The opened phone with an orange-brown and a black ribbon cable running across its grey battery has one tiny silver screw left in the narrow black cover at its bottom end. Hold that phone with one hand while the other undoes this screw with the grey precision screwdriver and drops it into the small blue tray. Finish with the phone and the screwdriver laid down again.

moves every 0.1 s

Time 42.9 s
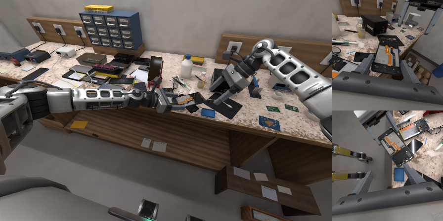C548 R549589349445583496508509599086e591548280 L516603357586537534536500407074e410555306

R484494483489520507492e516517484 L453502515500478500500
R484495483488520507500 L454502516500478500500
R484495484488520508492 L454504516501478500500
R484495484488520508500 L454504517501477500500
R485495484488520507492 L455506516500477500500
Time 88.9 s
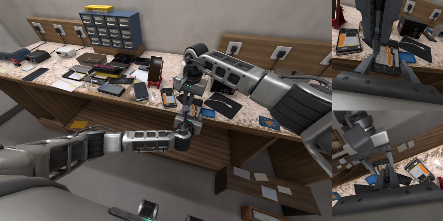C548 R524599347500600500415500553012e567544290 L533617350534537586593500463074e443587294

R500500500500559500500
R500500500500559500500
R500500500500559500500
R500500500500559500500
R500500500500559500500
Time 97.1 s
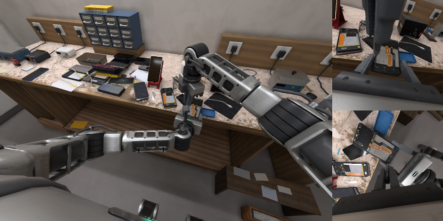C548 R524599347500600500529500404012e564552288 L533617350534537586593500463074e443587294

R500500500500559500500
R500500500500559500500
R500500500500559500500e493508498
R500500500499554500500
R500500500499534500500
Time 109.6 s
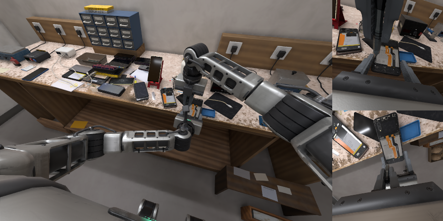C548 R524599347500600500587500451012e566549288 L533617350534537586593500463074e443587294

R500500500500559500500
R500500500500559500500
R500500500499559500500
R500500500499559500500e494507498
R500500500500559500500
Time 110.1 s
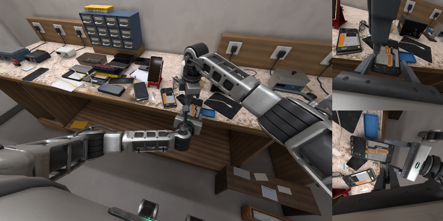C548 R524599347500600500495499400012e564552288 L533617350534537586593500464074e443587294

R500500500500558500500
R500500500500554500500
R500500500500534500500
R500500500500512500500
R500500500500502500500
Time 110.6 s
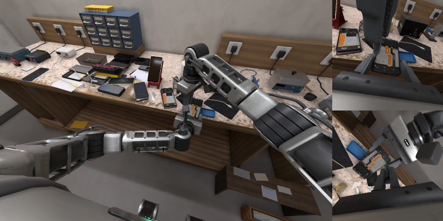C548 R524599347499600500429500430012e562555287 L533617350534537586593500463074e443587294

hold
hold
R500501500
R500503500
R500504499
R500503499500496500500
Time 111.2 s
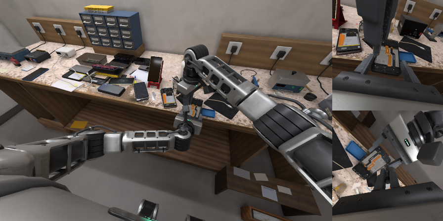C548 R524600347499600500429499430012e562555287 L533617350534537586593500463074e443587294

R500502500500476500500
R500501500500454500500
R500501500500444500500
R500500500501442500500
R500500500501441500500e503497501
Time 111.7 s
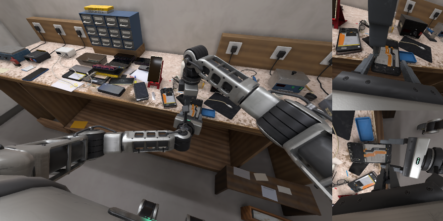C548 R524600347499600500500500400012e564552288 L533618350534537586593500463074e443587293

R500500500500441500500
R500501499500441500500
R500501499500441500500
R500501499500442500500
R500500500500442500500
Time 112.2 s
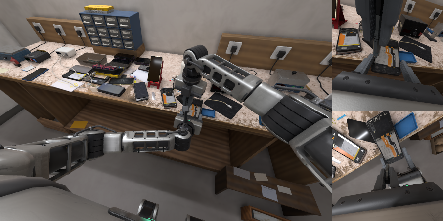C548 R524600347500600500589500455012e565549288 L533618350534537586593500464074e443587294

R500500500500441501500
R501501500500441501500
R501501500501441500500
R500501500501441500500
R500500500500441500500
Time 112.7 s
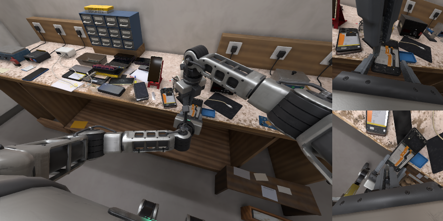C548 R524600347500600500580500560012e567546289 L533618350534537586593500463074e443587294

R500500500500442500500e500499500
R500501500500442500500
R500501500500441500500
R500501500500441500500
R500501500500441500500
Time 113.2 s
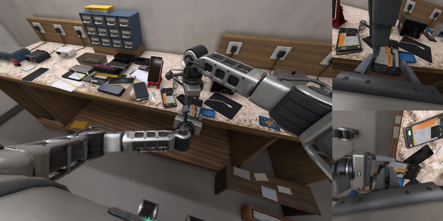C548 R524600347500600500483500598012e567544289 L533618350534537586593500464074e443587293

R500500500500441500500
R500500500500441500500
R500501500500442500500
R500501500500442500500
R500500500500441500500
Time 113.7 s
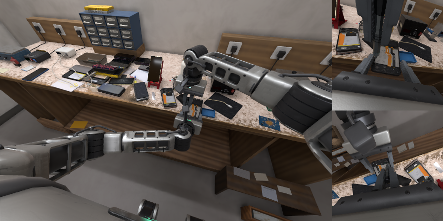C548 R524600347500600500404500529012e568542290 L533617350534537586593500463074e443587294

R500500500500445500500
R500498500500466500500
R500496500500492500500
R500496500500522500500
R500497500500546500500e499504500
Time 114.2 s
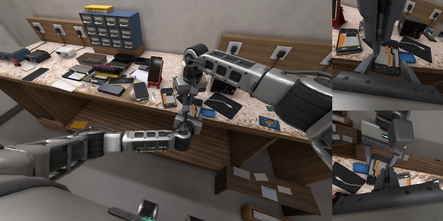C548 R524599347500600500400500492012e568541290 L533617350534537587593500464074e443587294

R500499500500557500500
R500500500500559500500
R500500500500558500500
R500500500500558500500
R500499500500559500500
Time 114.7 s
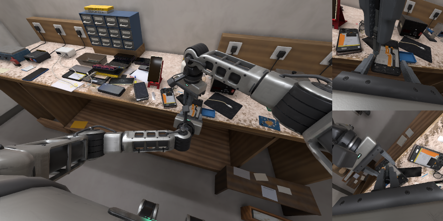C548 R524599347500600500446500584012e568543290 L533617350534537586593500463074e443587294

R500499500500559500500
R499500499500558500500
R500500499500558500500
R500500500500559500500e498507499
R500500500500559500500
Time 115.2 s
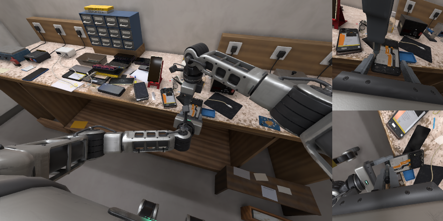C548 R524599347500600500551500586012e567545289 L533617350534537586593500463074e443587294

R499500500500559500500
R500500500500559500500
R500500500500559500500
R500500500500559500500
R499500500500558500500
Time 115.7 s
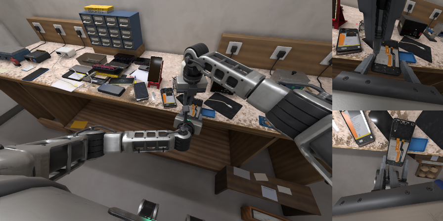C548 R524599347500600500600500493012e566547289 L533617350534537586593500463074e443587294

R500500499499558500500
R500500500499559500500e496508498
R500500500500559500500
R500500500500559500500
R500500500500559500500
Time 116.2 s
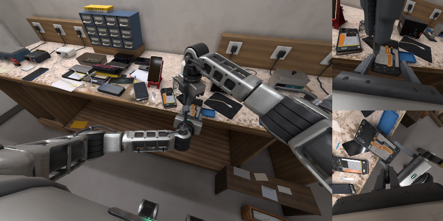C548 R524599347499600500539500408012e565551288 L533617350534537586593500463074e443587294

R500500500500559499500
R499500500499558500500
R499500500499558500500
R501500500500555500500
R501499500500535500500
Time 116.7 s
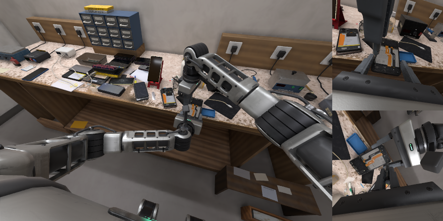C548 R524599347500600500437500422012e563553287 L533617350534537586593500463074e443587294

hold
hold
hold
hold
R500495500
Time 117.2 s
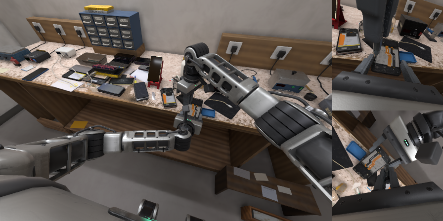C548 R524598347499600499429499430012e563553287 L533617350534537586593500463074e443587294

R502489501
R515489504e506497500
R529492507500501500500
R538496510
R541498511
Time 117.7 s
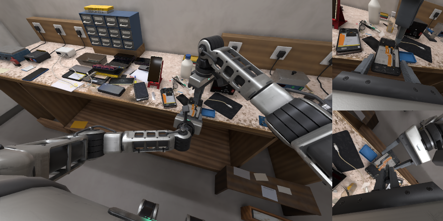C548 R537594351499600499428499430012e568551287 L533617350534537586593500463074e443587294

R541500511
R541502511
R537505510
R530510508
R517517504
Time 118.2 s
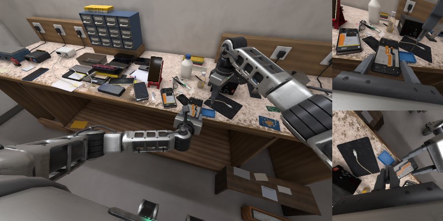C548 R556598356499600499428499430012e574549287 L533617350534537586593500463074e443587294

R506520501
R501518500
R500514501
R500511500
R500508500
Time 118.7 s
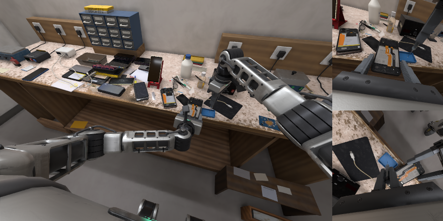C548 R557606356499600500428499430012e573552286 L533617350534537586593500463074e443587294

R500505500
R501503500
R502503499
R503504499
R505505498
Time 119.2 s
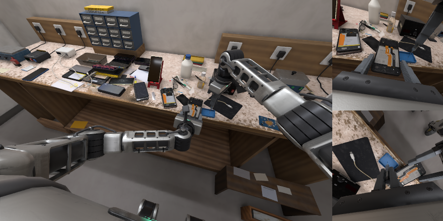C548 R558607356499600500428499430012e574552286 L533617350534537586593500463074e443587294

R505505498
R505503498
R505502498
R505500499
R504498499
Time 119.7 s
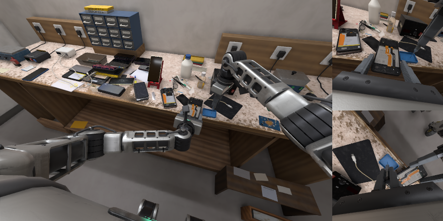C548 R560607355499600500428499430012e576553285 L533617350534537586593500463074e443587294

R503493499
R501487500
R500485500
R500487500
R500492500
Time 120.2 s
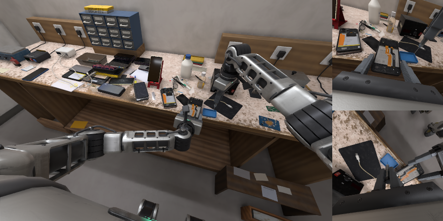C548 R561601355499600500428499430012e577551285 L533617350534537586593500463074e443587294

hold
hold
hold
hold
hold
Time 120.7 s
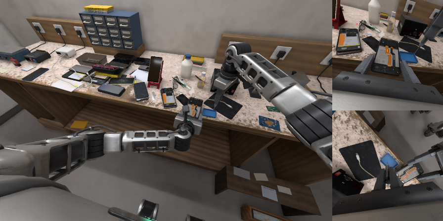C548 R560601355499600500428499430012e577550285 L533617350534537586593500463074e443587294

hold
hold
hold
hold
hold
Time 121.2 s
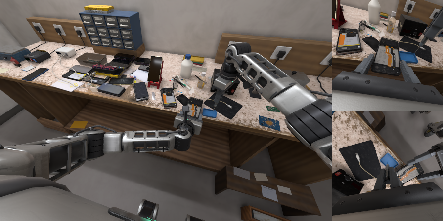C548 R560601355499600500428499430012e577550285 L533617350534537586593500463074e443587294

hold
hold
hold
hold
hold
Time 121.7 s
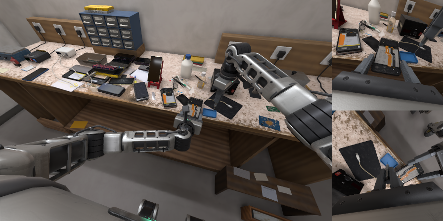C548 R560601355499600500428499430012e577550285 L533617350534537586593500463074e443587294

hold
hold
hold
hold
hold
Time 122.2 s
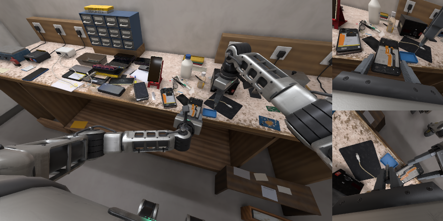C548 R560601355499600500428499430012e577550285 L533617350534537586593500463074e443587294

hold
hold
hold
hold
hold
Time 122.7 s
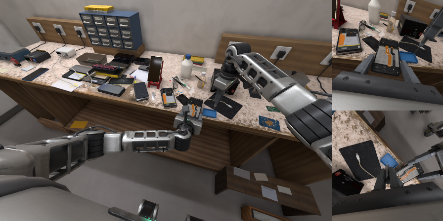C548 R560601355499600500428499430012e577550285 L533617350534537586593500463074e443587294

hold
hold
hold
hold
hold
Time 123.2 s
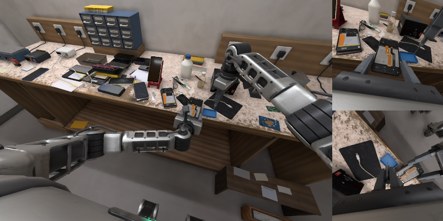C548 R560601355499600500428499430012e577550285 L533617350534537586593500463074e443587294

hold
hold
hold
hold
hold
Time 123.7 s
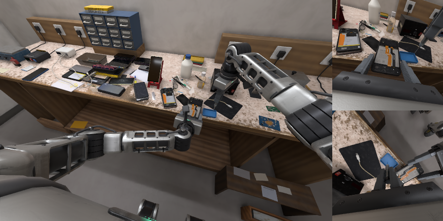C548 R560601355499600500428499430012e577550285 L533617350534537586593500463074e443587294

hold
hold
hold
hold
hold
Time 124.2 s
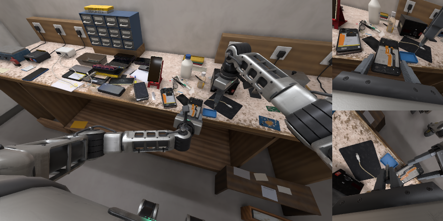C548 R560601355499600500428499430012e577550285 L533617350534537586593500463074e443587294

hold
hold
hold
hold
hold
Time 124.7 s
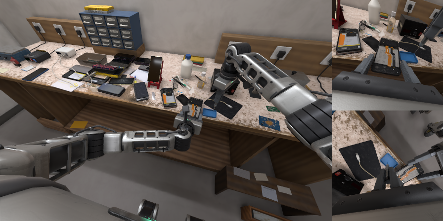C548 R560601355499600500428499430012e577550285 L533617350534537586593500463074e443587294

hold
hold
hold
hold
hold
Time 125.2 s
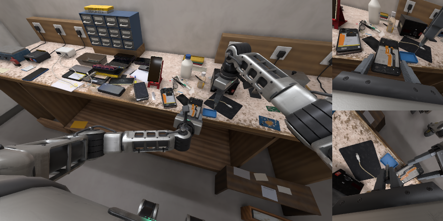C548 R560601355499600500428499430012e577550285 L533617350534537586593500463074e443587294

hold
hold
hold
hold
hold
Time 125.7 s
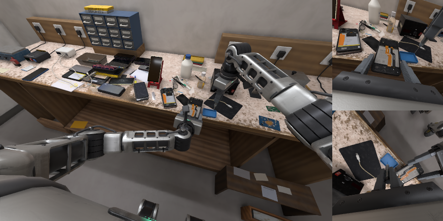C548 R560601355499600500428499430012e577550285 L533617350534537586593500463074e443587294

hold
hold
hold
hold
hold
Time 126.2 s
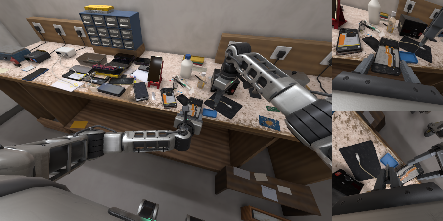C548 R560601355499600500428499430012e577550285 L533617350534537586593500463074e443587294

hold
R499498500
R496492501
R491485502500499500500
R478486500500496500500
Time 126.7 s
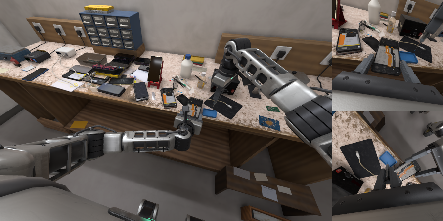C548 R558597356499600500429499429012e576549286 L533617350534537586593500464074e443587294

R466491496500492500500
R460495494500491500500
R459498491500491500500
R463502487500494500500
R469504483
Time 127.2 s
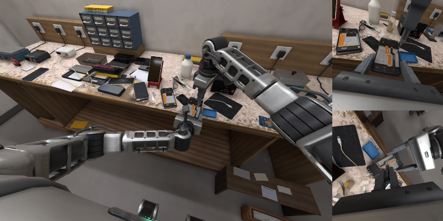C548 R537596351500600500440500420012e570550287 L533617350534537586593500463074e443587294

R474505482
R479507484e496514496
R488507491
R496507497
R500505500500499500500
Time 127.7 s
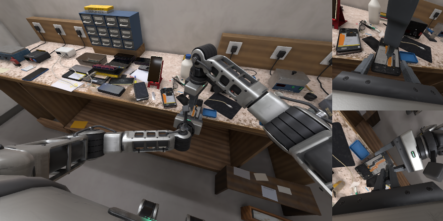C548 R530599345500600500440500420012e568556286 L533617350534537586593500463074e443587294

R500502500
hold
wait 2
R500501500
R501503500
R501504500
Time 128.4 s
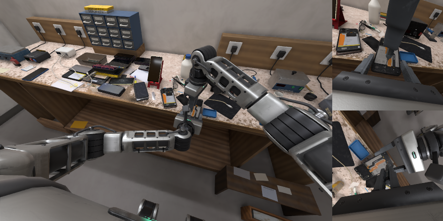C548 R530600345500600500440500420012e569556285 L533617350534537586593500463074e443587294

R500503500
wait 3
R500502500
R500503499
R500504499
R500505499500496500500
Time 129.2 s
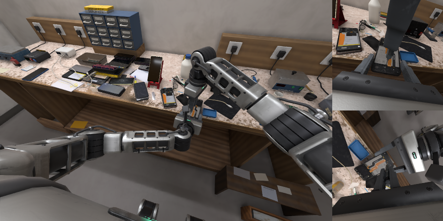C548 R530601345500600500440500420012e569557285 L533618350534538586593500464074e443587293

R500504499500476500500
R500504499500454500500
R500504499500444500500
R501504499500441500500
R501504499500441500500
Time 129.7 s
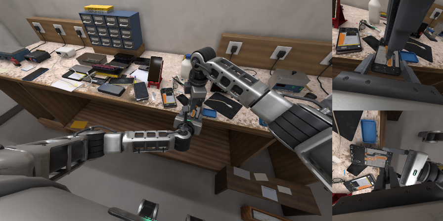C548 R529601345500600500514500401012e571554286 L533618350534537586593500464074e443587293

R501504499500441500500
R500504499500441500500
R500504499500441500500
R500504499500440500500
R501504499500440500500e502498500
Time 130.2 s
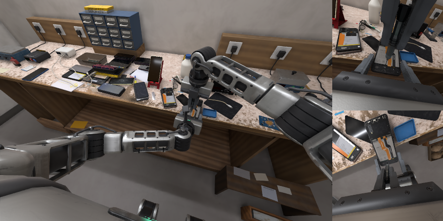C548 R529601345500600500595500468012e572549287 L533618350534537586593500464074e443587293

R501504499500441500500e501499500
R501503499500441500500
R500503500500441500500
R500503500500441500500
R500503500500441500500
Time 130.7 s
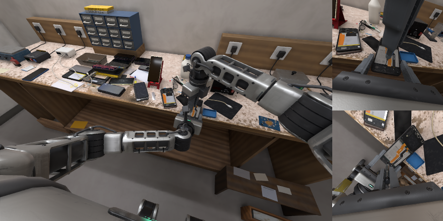C548 R530601345500600500572500569012e573547288 L533618350534537586593500464074e443587293

R500503500500441501500
R500503499500441501500
R500503499500441500500
R500502500500440500500
R500502500500440500500
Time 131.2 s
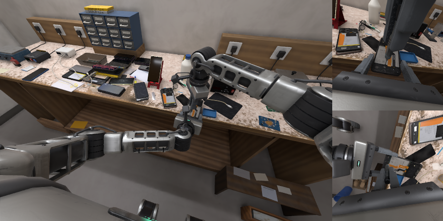C548 R530601345499600500471500596012e574544288 L533618350534537586593500464074e443587293

R500502499500441500500
R500502499500441500500
R500502499500441500500e500501500
R500502500500441500500
R500502500500441500500
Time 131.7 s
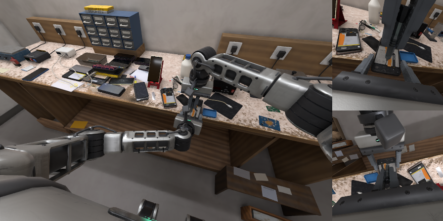C548 R530601345499600500402499518012e574543288 L533618350534537586593500464074e443587293

R500501500500445499500
R500499499500465499500
R501497500500491500500
R501497500500522500500
R500497500500546500500
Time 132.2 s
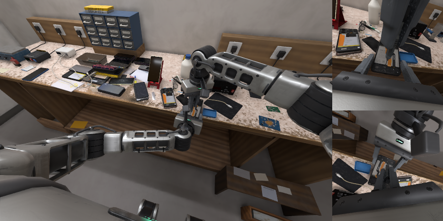C548 R530600345500600500402499481012e574541288 L533617350534537587593500463074e443587294

R500498500500556500500
R500499500500558500500
R500500500500558500500
R499500500500558500500
R500500500500558500500
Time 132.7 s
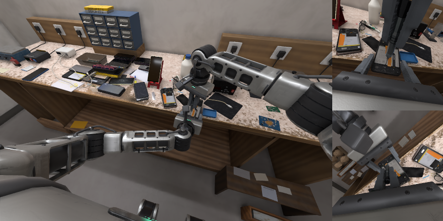C548 R530599345500600500436500577012e574542288 L533617350534537586593500463074e443587294

R500500499500558500500e499507499
R500500499500559500500
R500500500500559500500
R500500500500558500500
R500500500500558500500
